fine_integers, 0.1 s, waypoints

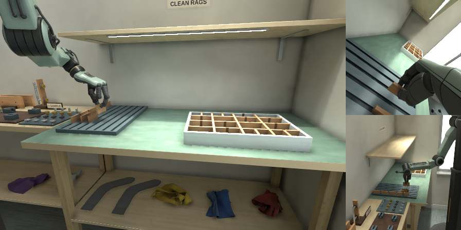R 236 457 108, 8 -5 -100, 86 -51 9, 4, tips 20 43 148, 31 66 150, 8 66 149, -14 46 70. Base. Camera 255 -464 295, 35 89 -28, 93 -37 -2
23633,45725,10790,26589,15199,693,402,1958,4303,14788,3085,6612,15004,776,6617,14942,-1382,4579,7043,0,0,0

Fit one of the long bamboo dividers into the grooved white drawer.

35828,36414,11482,26544,15215,704,0,2152,5750,14280,2942,5924,14765,730,5953,14650,-1388,4644,7085,42,0,6
